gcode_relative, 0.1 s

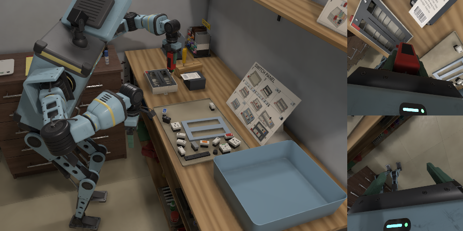R 401 -335 193, 0 0 -100, 0 -100 0, 110. L 529 357 216, 1 1 -100, 78 -63 0, 42. Base. Camera 581 -1320 1027, -1 81 -59, 100 4 4

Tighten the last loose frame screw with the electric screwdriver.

T2 G91 G1 X-0.5 Y0.0 Z3.5 A0.0 B0.1 C0.2 S32.0
